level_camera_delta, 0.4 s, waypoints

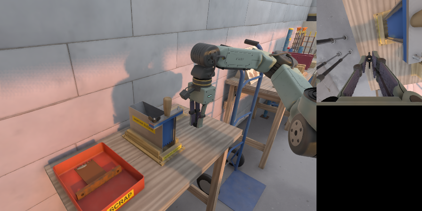R 146 359 578, 0 100 0, -52 0 86, 15. Base. Camera 527, 0 45 89, 100 0 0

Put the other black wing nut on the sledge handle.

R470430530500477499494 B500500500
